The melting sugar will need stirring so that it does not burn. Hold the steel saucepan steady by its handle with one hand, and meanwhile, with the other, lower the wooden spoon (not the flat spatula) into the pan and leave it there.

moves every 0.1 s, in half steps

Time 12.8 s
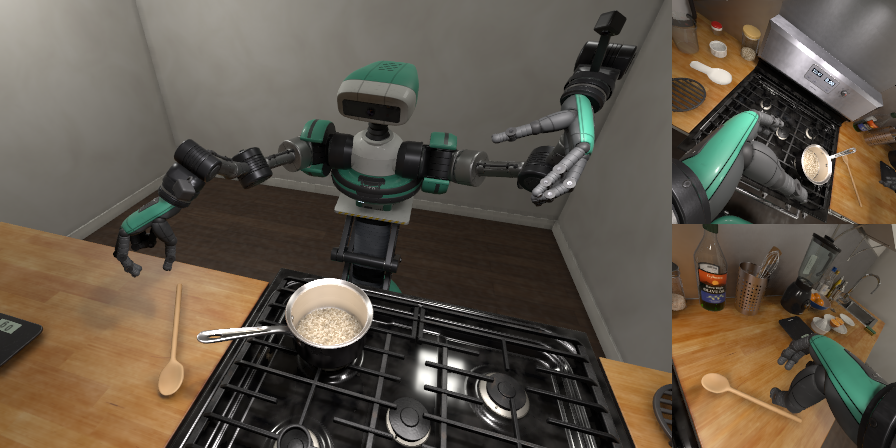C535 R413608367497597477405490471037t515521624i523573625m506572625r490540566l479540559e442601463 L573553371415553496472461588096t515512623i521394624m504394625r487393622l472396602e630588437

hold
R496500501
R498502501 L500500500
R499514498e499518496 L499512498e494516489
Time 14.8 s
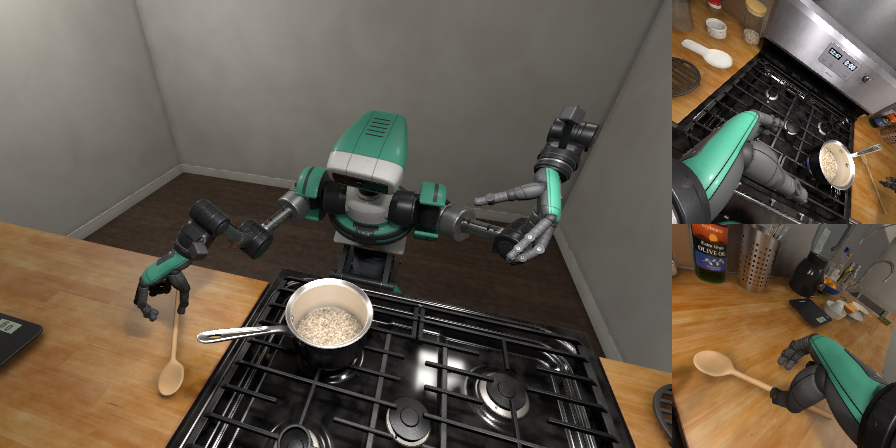C535 R412638366497597476405490471037t515521624i523573625m506572625r490540566l479540559e440652448 L573583370415553496472461588096t515512623i521394624m504394625r487393622l472396602e620628418

hold
hold
hold
R500514489508500499500
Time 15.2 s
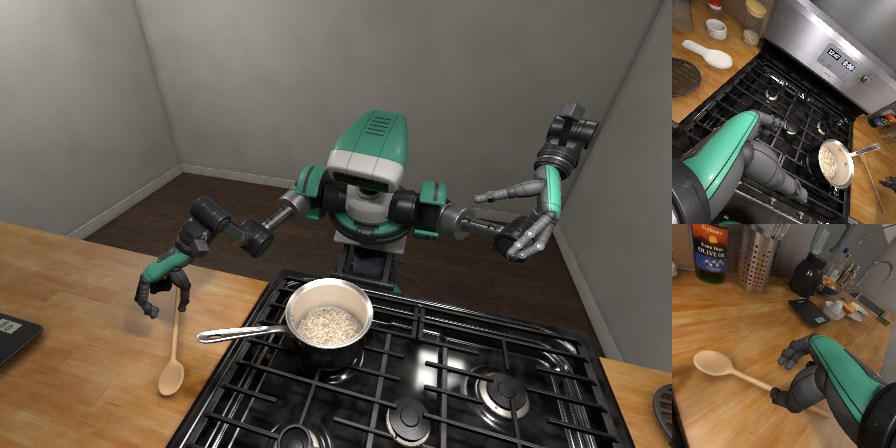C535 R413638367497597476405490471037t515521624i523573625m506572625r490540566l479540559e440652448 L573583371415553496472461588096t515512623i521394624m504394625r487393622l472396602e620628419

R503522480515500499500
R507530472519498499500
R507534472521498499500
R503538480516500498500
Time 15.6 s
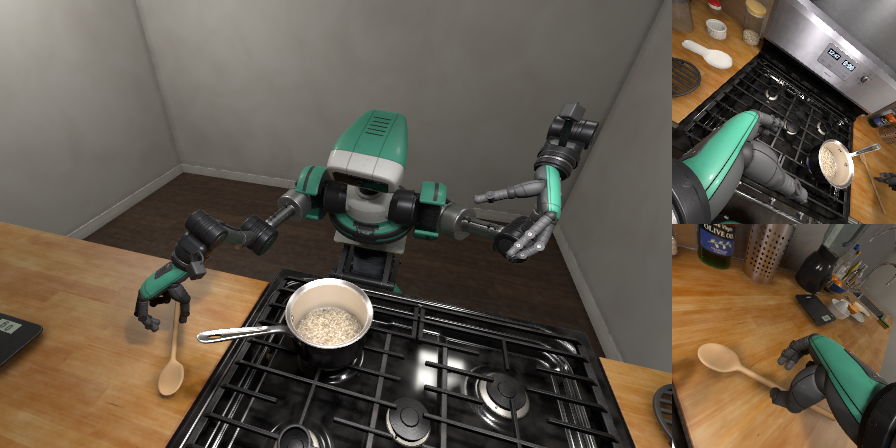C535 R414643363499599489405495469037t515521624i523573625m506572625r490540566l479540559e445646445 L573583371415553496472461588096t515512623i521394624m504394625r487393622l472396602e620628419

R502540487510500498500
R500538494
R499534498
R500526500
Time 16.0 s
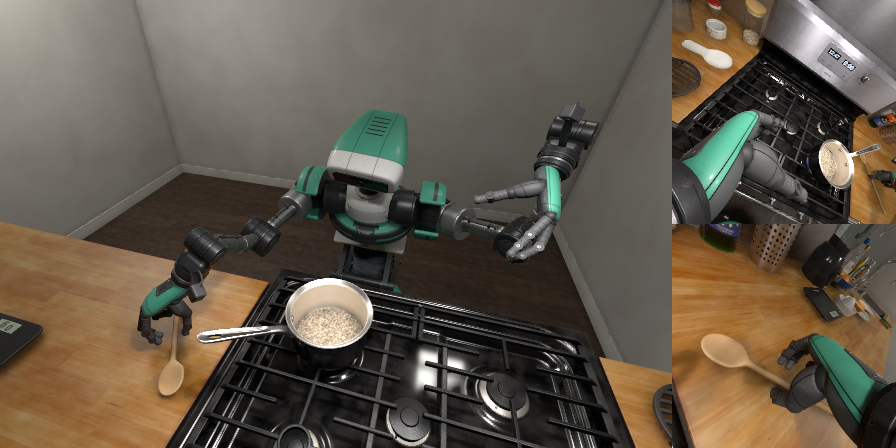C535 R414651361499600494405497469037t515521624i523573625m506572625r490540566l479540559e446648444 L573583371415553496472461588096t515512623i521394624m504394625r487393622l472396602e620628419

R501518502
R501508502
hold
Rt500505500i500498500m500497499r500500499l500500499
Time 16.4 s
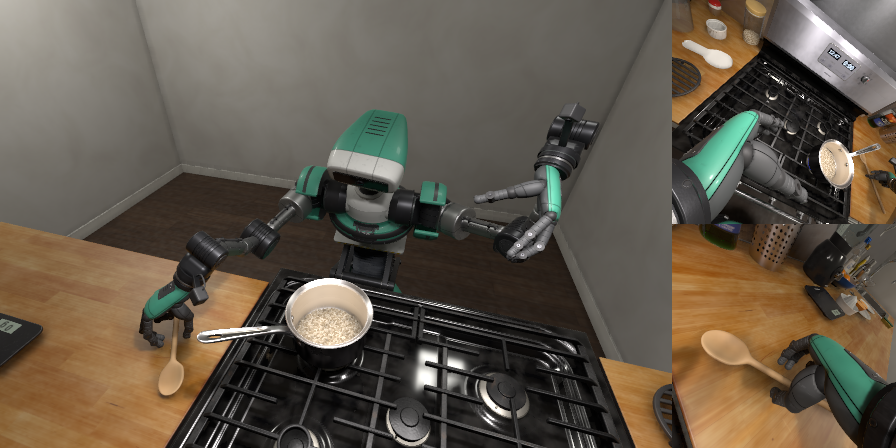C535 R414653361499600493405497469036t515521624i523573625m506573625r490540566l479540559e445650445 L573583371415553496472461588096t515512623i521394624m504394625r487393622l472396602e620628419

Rt500506499m500496499r500500497l500500497
Rt500508499i500497500m500496499
Rt501510498i500496499m500496499r500500497
Ri500496499m500496499r500500497l501501498
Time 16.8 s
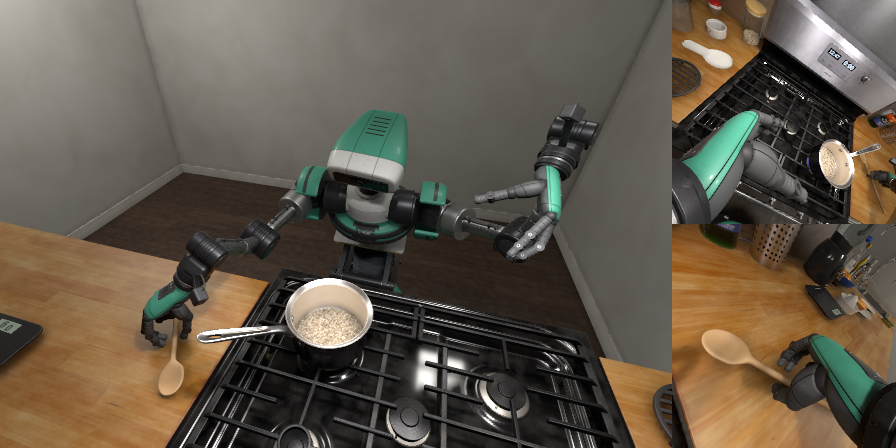C535 R414653361499600493405497469024t516529623i523569625m506568624r490540563l479540556e445650445 L573583371415553496472461588096t515512623i521394624m504394625r487393622l472396602e621628419

Rt500507499i500496500m500496500l501501498
Ri500497500m500497500r500500497l501501498
Rt500503500i500497500m500497500r500501497l500500498
Rt500503500i500497500m500497500l500500498
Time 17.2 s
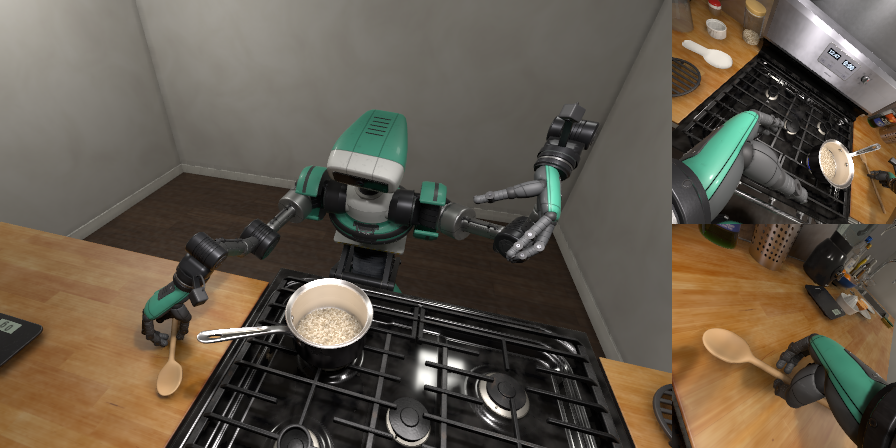C535 R414653361499600493405497469015t516534622i523565624m506564623r490541559l479541553e445650445 L573583371415553496472461588096t515512623i521394624m504394625r487393622l472396602e620628419

Rt500503500i500497500m500497500r500501497l500500498
Rt500504499m500497500l500501498
Rt500504499i499497499m500497500r500501498
Ri499497499m500497500
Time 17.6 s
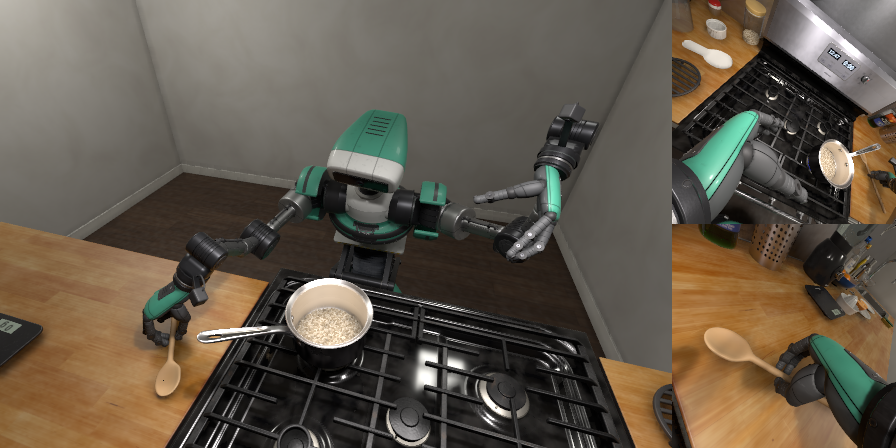C535 R414653361499600493405497469009t516537622i523562624m506562624r490542557l478542551e445650445 L573583371415553496472461588096t515512623i521394624m504394625r487393622l472396602e620628419

Rm500497500r500501499
Ri500498500r500501499
Rt500503499
Rt500504499m500497499
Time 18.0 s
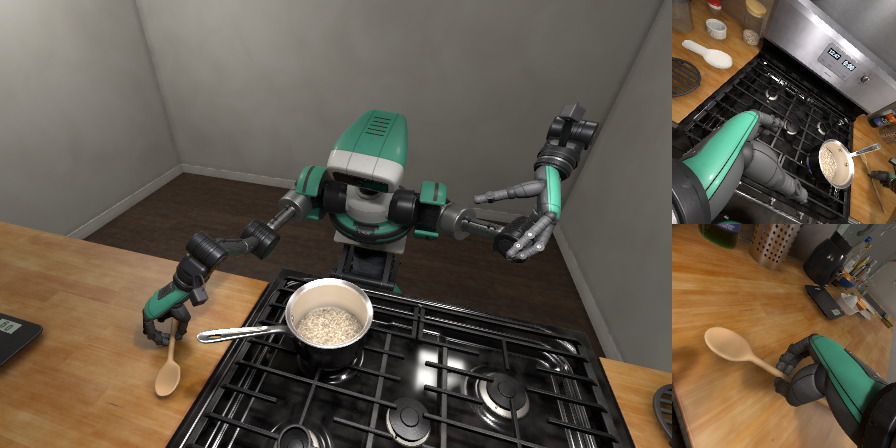C535 R414653361499600493405497469009t516537622i523561624m506561624r490542556l478542551e445650445 L573583371415553496472461588096t515512623i521394624m504394625r487393622l472396602e620628419

hold
hold
Ri500498499
R500500500t500504499
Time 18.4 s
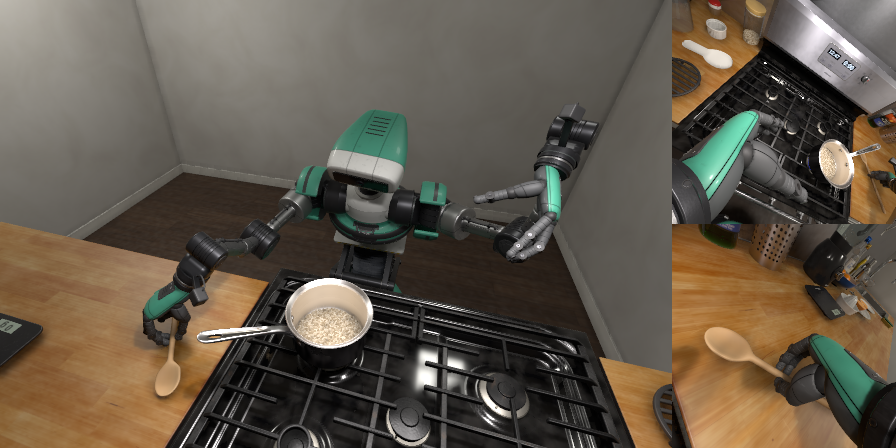C535 R414653361499600493405497469008t516537622i523561624m506561624r490542556l478542551e445650445 L573583371415553496472461588096t515512623i521394624m504394625r487393622l472396602e620628419

Ri500498500m500497500
hold
Rt500505499
Ri500497499m500496499
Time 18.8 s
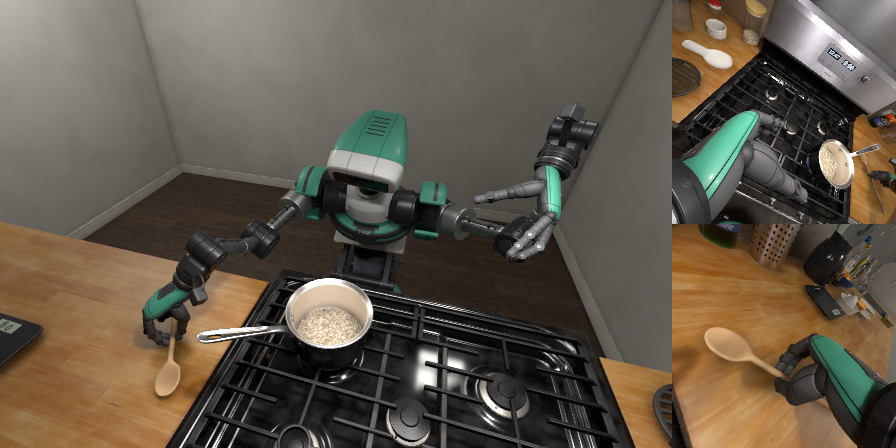C535 R414653361499600493405497469008t516537622i523561625m506560624r490542556l478542551e445650445 L573583371415553496472461588096t515512623i521394624m504394625r487393622l472396602e620628419

R502500499t500506499 L498500501t500498501i500502501m500503500r500503500l500502501
R503492501 L492500501t500492501i500508501m500508500r500508500l500506503
R502478506m499496499 L483502500501502502500t500489501i500511501m500512500r500512500l500508504e502498499
R503460509t501507498m499495499 L474504499t500488500i500513500m500512500r500512500e507496502
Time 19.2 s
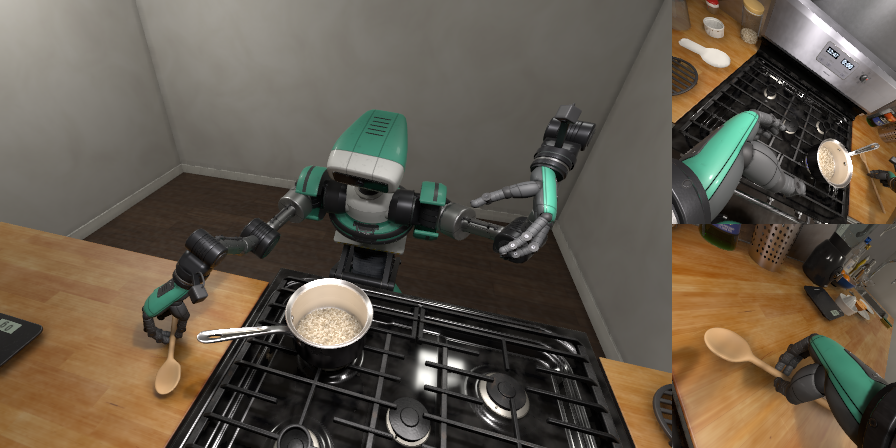C535 R414650362499600493405497469008t516537623i524560624m506560625r490542556l478542551e445649445 L570583371415553497473461588084t515503624i521404626m504403625r488403622l472402606e620628419

R504446511i499497500 L468504499503502501500t500488500i500511500m500512500r500512500l500504502e508496504
R507430514494502496500m500495498e505474502 L458506501503502501500t500488500i500512500m500512500r500512500l501507503e503494503
R510422516490504491500e504454499 L447508500503502503500t500486500i500512500m500512500r500512500l501512503e501494502
R515430512485506482500t500508498i500495499m500495498 L438512495503502503500t500488500i500511500m500512500r500512500l500516502e496496499
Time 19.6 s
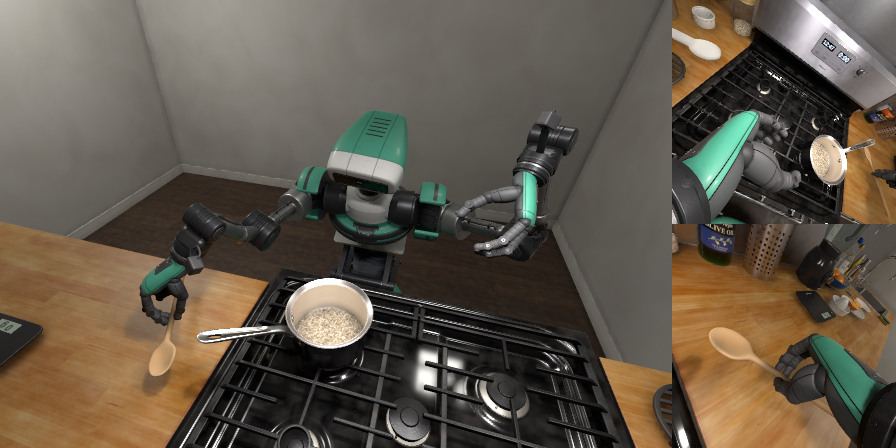C535 R416639364502599490404499471007t516537623i523560625m506559625r490542556l478542551e446642444 L563585370415552499474459587058t515490624i521418626m504417625r488416622l473410609e621628419

R518424508478508476500 L429504498504504505500t500493500i500503500m500502500r500505500l500510500
R521446511477510472500 L425512500t500501500i500501500m500501500l500499500
R519456506477512472500t500510497m500495498 L418516498506504504500t500498500i500502500m500503500r500502500l500501500
R520462501476510475500 L415514495504504505500t500491499i500507499m500505499l500503500
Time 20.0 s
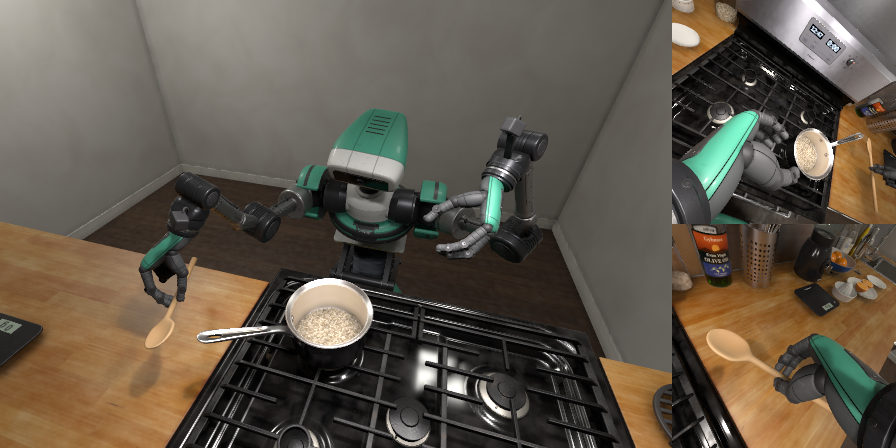C535 R421625365521594471404514477007t516537624i524560625m506559625r490542556l478542551e447635445 L545587370413549503478455587046t515483624i521423625m504423625r488423622l473419610e616626417

R520460503476510475500 L416512497504504505500t500499500i500502500m500502500r500502500l500501500
R521460505475510473500 L416508499506504506500t500495500i500503500m500502500l500502500
R521458505477510472500 L417506500506504506500t500503500i500498500m500500501
R520460503477510472500e498500501 L415504499507504508500i500499500
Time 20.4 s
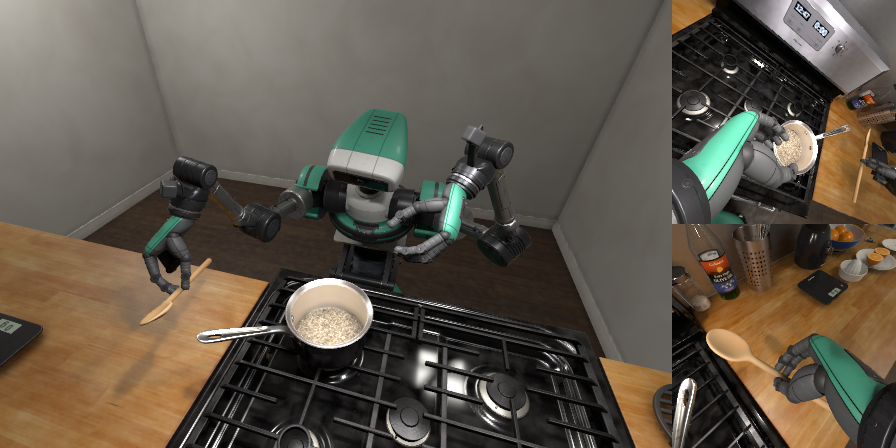C535 R426617364534582454406528480007t516537624i524560625m506559625r490542556l478542551e447635445 L527589370411546508482451585039t515480624i521426625m504425626r488424622l473422609e606626413

R523458504477512472500e492498503 L415502499509504507500e454490489
R529456502479512471500e489494506 L415500501510504509500
R535450502481512471500e492484507 L418494502510504509500
R541448502483512470500e496478506 L418498502512504509500
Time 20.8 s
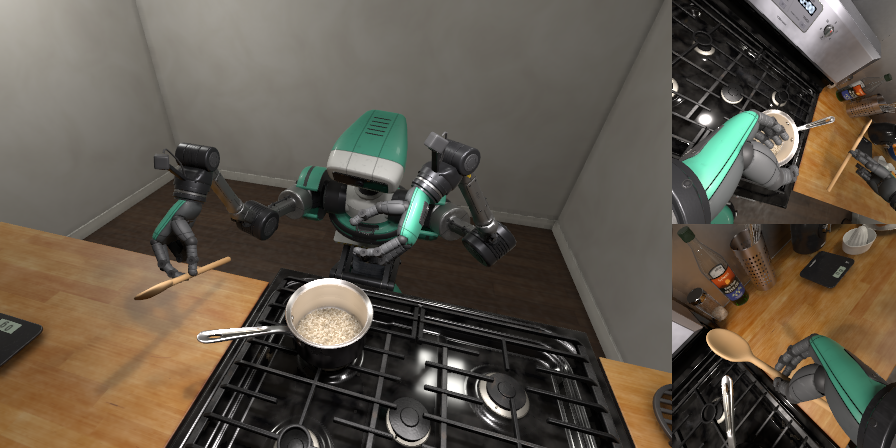C535 R432607364545566439412544483007t516537624i524560625m506559625r490542556l478542551e446634446 L510589370409539514488444582042t515482624i521425625m504425626r488424622l473422609e596624411

R544444499484512468500e498472507 L417496500512504509500
R548444497488512466500e502468510 L416500503510504509500
R551446499488512466500e506468504 L418502504509504507500
R551442499488512468500e507468508 L426502506506504506500
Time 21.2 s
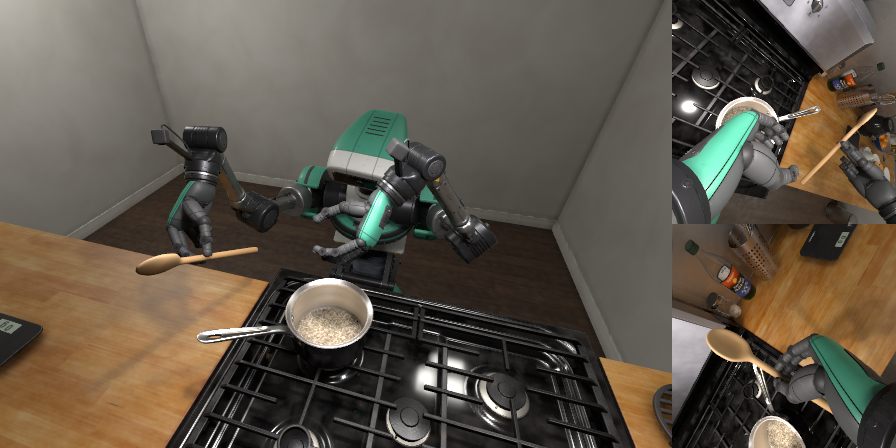C535 R443595363552548429423562485007t516537624i524560625m506559625r490542556l478542551e446627447 L492588371408533520494437578042t515482624i521425625m504425626r488424622l473422609e584622411

R549446499488512468500e505470507 L433504508505502507500
R542452499490510472500e503476508 L443508508504500505500
R538460499491508476500e504480505 L451510507
R529468498493506481500e500484506 L460510508
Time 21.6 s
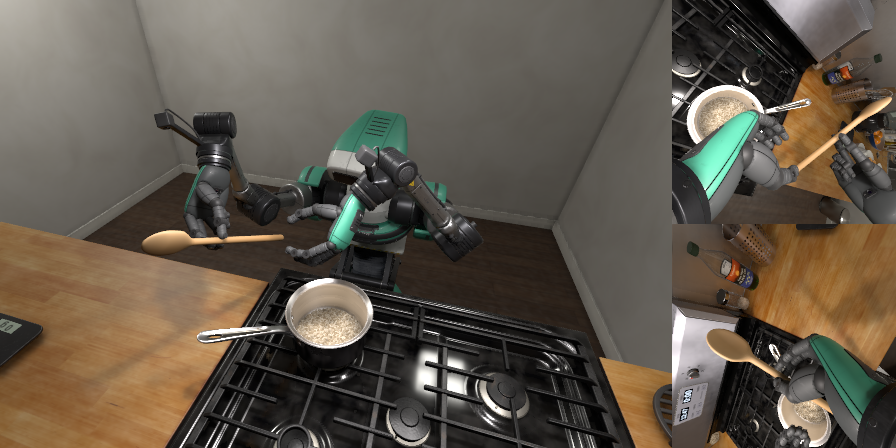C535 R451585362554532422435575486007t516537624i524560625m506559625r490542556l478542551e447622449 L481590372407531521496435576042t515482624i521425625m504425626r488424622l473422609e576621411

R523472500495506487500e501486508 L469506509
R511486502497504492500e499496504 L485506505
Re496500501
hold
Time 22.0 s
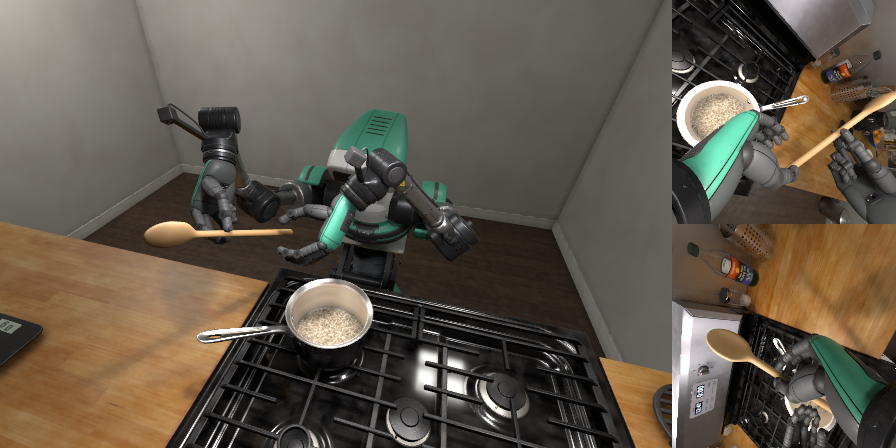C535 R454583362554528420438578486007t516537624i524560625m506559625r490542556l478542551e447620449 L478591373407530521496435576042t515482624i521425625m504425626r488424622l473422609e573621412

hold
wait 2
R501498502 L501498502
L501498502
hold
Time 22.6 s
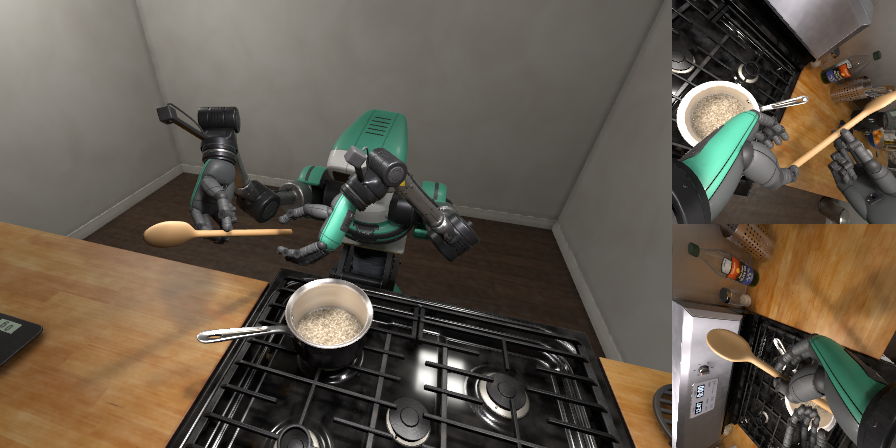C535 R453582362554528421438577486007t516537624i524560625m506559625r490542556l478542551e447620450 L478591373407530521496435576042t515482624i521425625m504425626r488424622l473422609e573621412

hold
hold
L483496506505500496500
L464496513511498494500
L447500519509498495500
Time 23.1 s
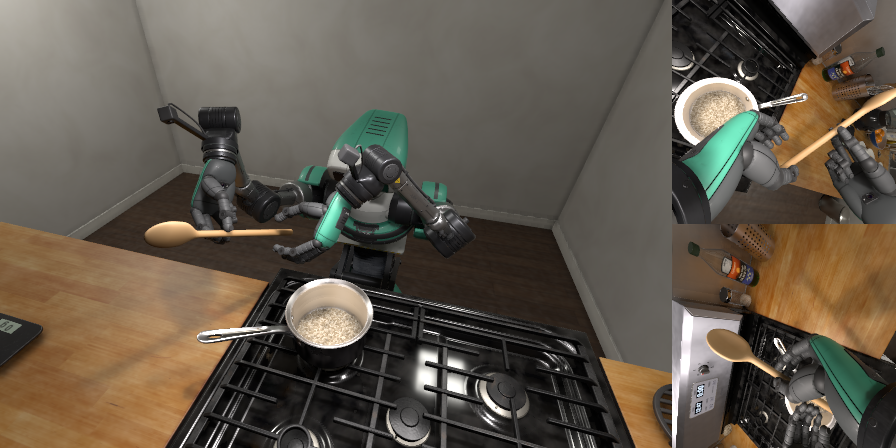C535 R454582362554529421438577486007t516537624i524560625m506559625r490542556l478542551e447620450 L474590374408532522495433574042t515482624i521425625m504425626r488424622l473422609e569619414

L445510518507498495500
L446514515
L451516511
L457514511
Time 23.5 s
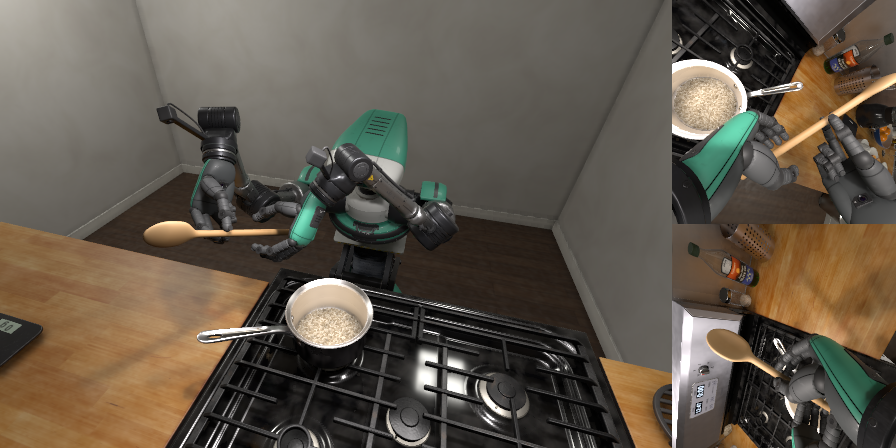C535 R453582362554528421438577486007t516537624i524560625m506559625r490542556l478542551e447620450 L463593377408533522493430571042t515482624i521425625m504425626r488424622l473422609e561617417

L463510509e485494512
L473508508e493490509
L481506507e491492505
L489504504e495498504
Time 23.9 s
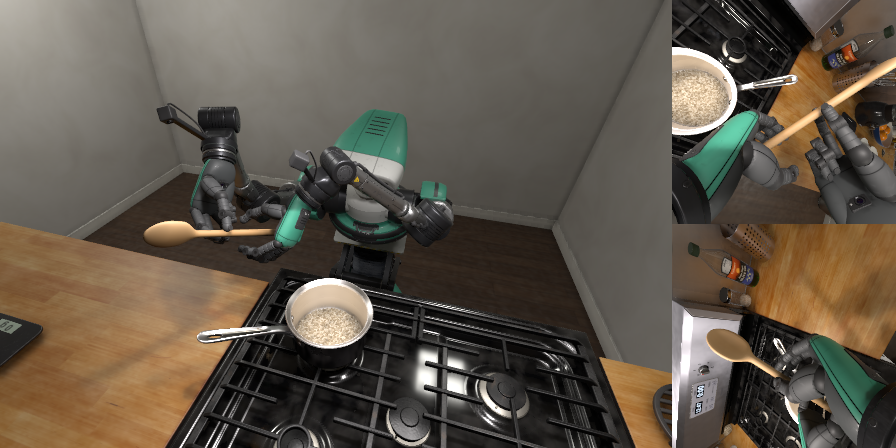C535 R454582362554528421438577486007t516537624i524560625m506559625r490542556l478542551e447620450 L457595379408533522493431572042t515482624i521425625m504425626r488424622l473422609e558616419

hold
hold
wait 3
L502500499
hold
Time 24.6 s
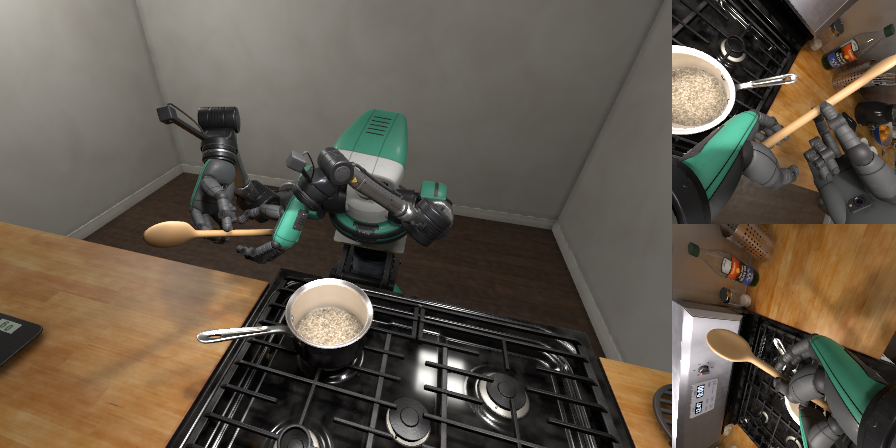C535 R453582362554528421438577486007t516537624i524560625m506559625r490542556l478542551e447620450 L456596379408533522493431572042t515482624i521425625m504425626r488424622l473422609e558615419

hold
L500498500
hold
hold
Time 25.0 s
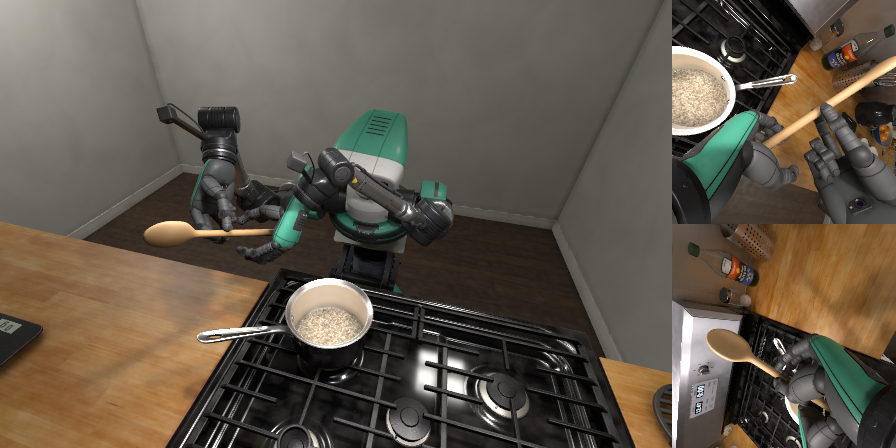C535 R453582362554528421438577486007t516537624i524560625m506559625r490542556l478542551e447620450 L457596379408533522493431572042t515482624i521425625m504425626r488424622l473422609e557615419

Li501506501m500507501r499507501l499512500
Li501513497m500512496r499512497
Li501513497m500512496r499512497l500512499
Li501513496m501512495r500512496l502511498
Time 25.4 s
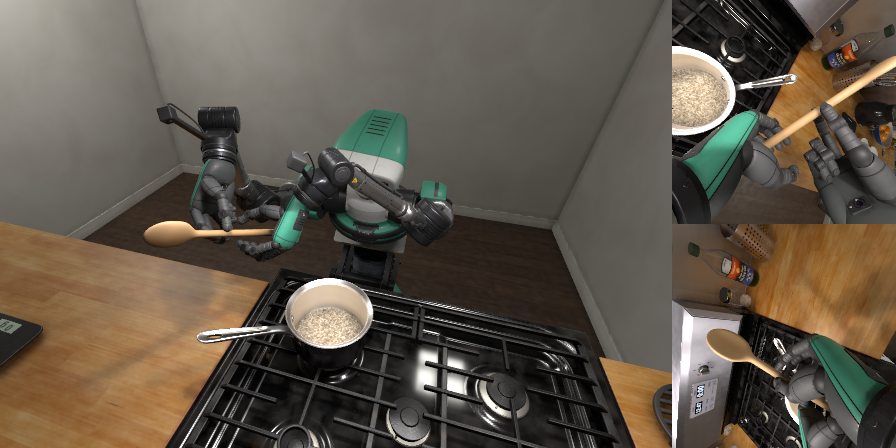C535 R454582362554528421438577486007t516537624i524560625m506559625r490542556l478542551e447620450 L457596379408533522493431572031t515482624i522436623m504435623r487435620l472434609e557615419

Li500512496m501511495r501511495l503510498
Li499512495m500511494r502511495l503510497
Li498511495m500511494r502511494l503510496
Li498511494m500510493r501510494l503509496
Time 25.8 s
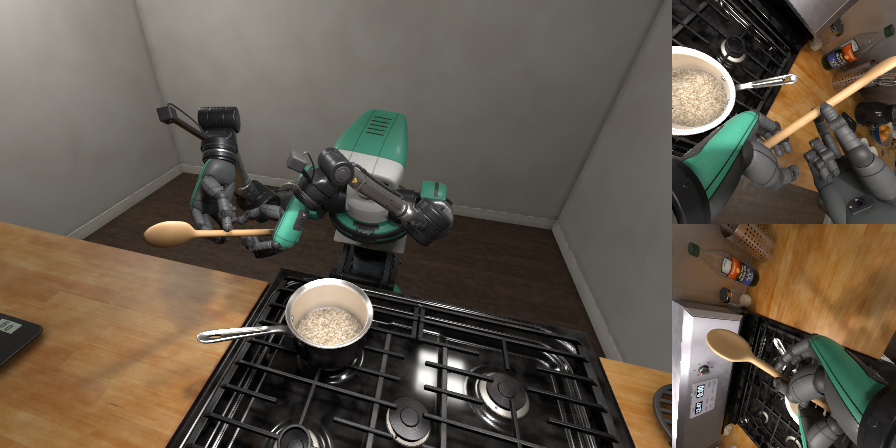C535 R454582362554528421438577486007t516537624i524560625m506559625r490542556l478542551e447620450 L456596379408533522493431572017t515482624i521451618m505449616r488448614l475447606e557615419

Li499510493m500510492r501510493l504509495
Li499510493m500509492r501509493l504508495
Li500510493m500509492r501509493l503508494
Rt500511496m500494497 Li500508493m500508491r501508492l503508494
